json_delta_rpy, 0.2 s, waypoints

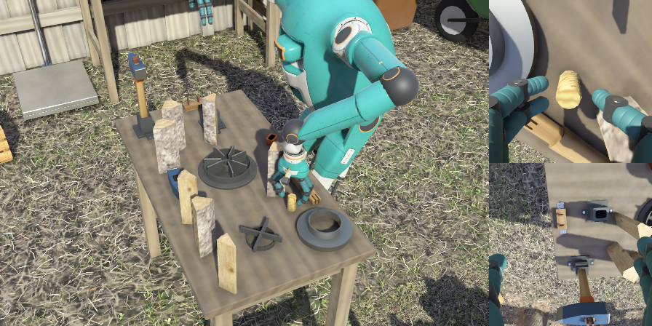R 386 -209 1112, 0 1 -100, 0 100 1, 126, tips 0 -75 146, 12 74 147, -12 74 147. L 340 407 774, 0 0 -100, 66 -75 0, 43, tips 0 31 145, 12 -30 146, -12 -30 146. Base. Camera 944 1445 1879, -31 -71 -63, -91 40 -1

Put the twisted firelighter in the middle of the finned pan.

{"left": {"position": {"x": 0.1, "y": 0.0, "z": 0.3}, "grip": 0.27, "thumb": {"thumb_x": 0.0, "thumb_y": -4.0, "thumb_z": 0.0}, "index": {"index_x": 0.0, "index_y": 5.6, "index_z": 0.7}, "middle": {"middle_x": 0.0, "middle_y": 5.6, "middle_z": 0.7}}}
